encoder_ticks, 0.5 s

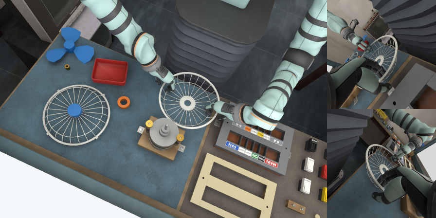R joints 85 43 -127 110 -9 -11 88, 333 -88 32, 0 0 -100, 13 99 0, 23, tips 13 23 104, 20 59 105, 5 58 105. L joints 13 13 -12 99 91 -117 -35, 361 124 31, 0 0 -100, 13 99 0, 23, tips 13 -22 105, 20 -58 105, 5 -58 105. Torso joints 297. Base. Camera 714 -15 756, -38 -5 -93, -38 92 11
3014,2540,601,3299,1946,1924,3049,23,13,23,104,20,59,105,5,58,105,2196,2194,1917,3173,3080,714,1655,23,13,-22,105,20,-58,105,5,-58,105,297,0,0,2048

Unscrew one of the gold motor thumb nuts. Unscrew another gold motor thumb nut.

3040,2559,599,3327,1958,1924,3051,26,13,18,104,20,61,105,6,60,105,2207,2211,1909,3206,3107,700,1711,25,13,-19,105,20,-60,105,5,-59,106,297,0,0,2048
